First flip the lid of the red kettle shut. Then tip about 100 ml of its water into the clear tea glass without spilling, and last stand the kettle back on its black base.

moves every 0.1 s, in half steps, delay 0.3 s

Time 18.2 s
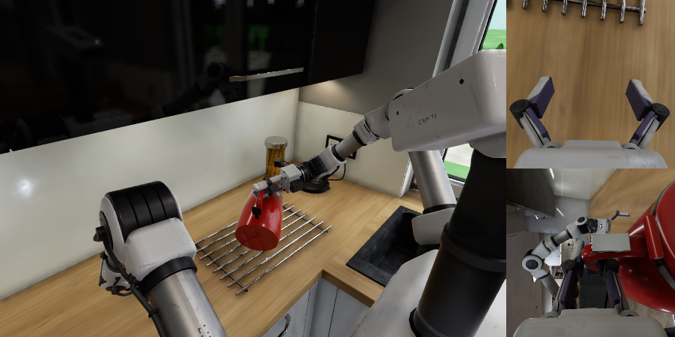C526 R505611438410515459506597523016e601547428 L450664394543577548575500433096e462561331

hold
hold
hold
hold
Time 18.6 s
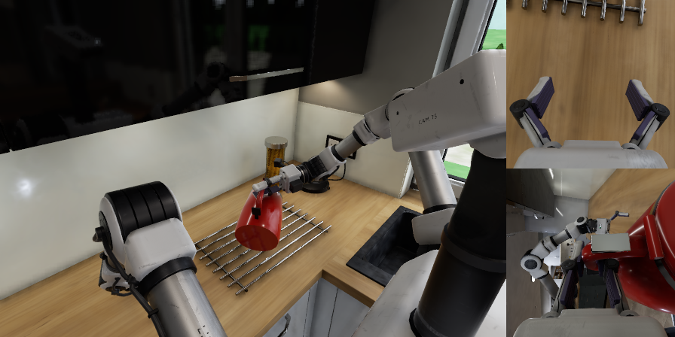C526 R505611438410516459506597524016e601547428 L450664394543577548575500434096e462561331

hold
hold
hold
hold
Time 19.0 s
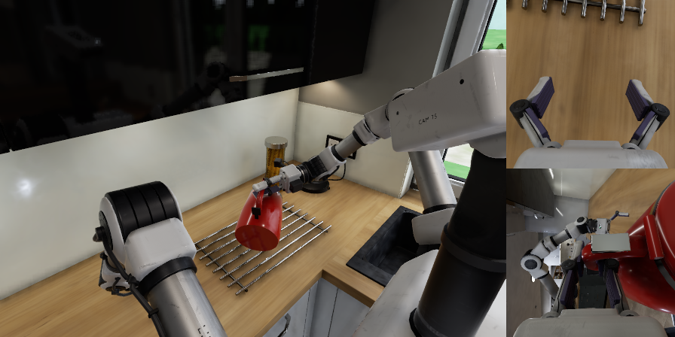C526 R505611438410516459506597524016e601547428 L450664394543577548575500434096e462561331

hold
hold
hold
hold
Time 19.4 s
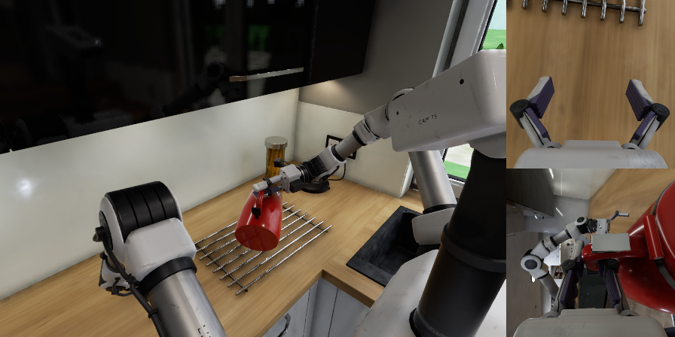C526 R505611438410516459506597524016e601547428 L450664394543577548575500434096e462561331

hold
hold
hold
hold
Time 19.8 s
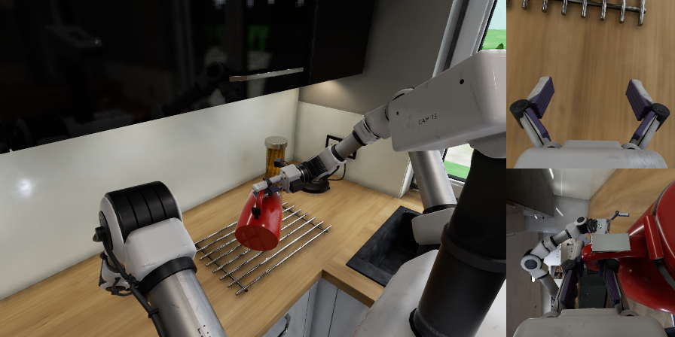C526 R505611438410516459506597524016e601547428 L450664394543577548575500434096e462561331

hold
hold
hold
hold
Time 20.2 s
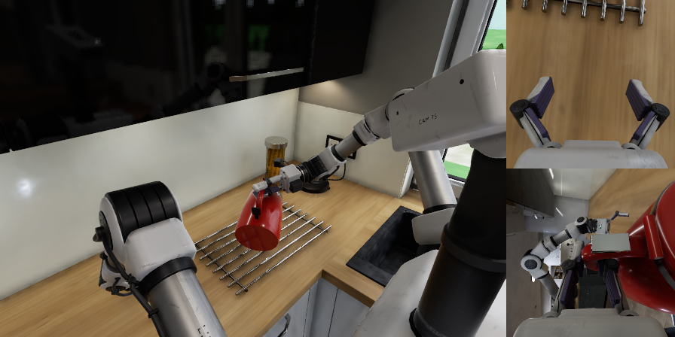C526 R505611438410516459506597524016e601547428 L450664394543577548575500434096e462561331

hold
hold
hold
hold
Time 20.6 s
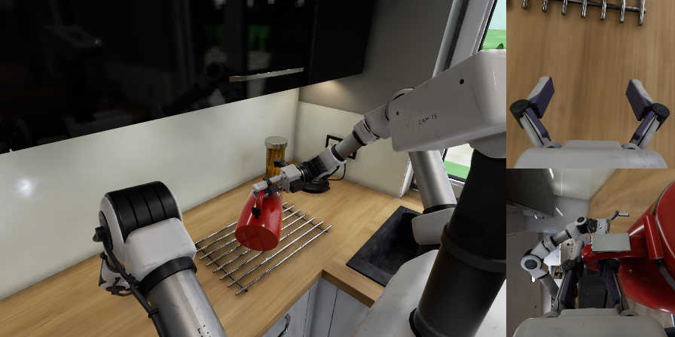C526 R505611438410516459506597524016e601547428 L450664394543577548575500434096e462561331

hold
R499496484510500499500
R496496472520500497500
R494492460530500494500
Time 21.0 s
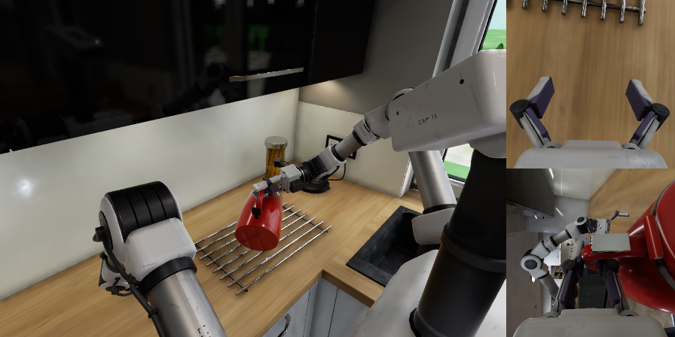C526 R505611438410516459506597524016e601547428 L450664394543577548575500434096e462561331

R493488458536498492500
R494482462537498490500
R496478472537500490500
R497476486540500492500
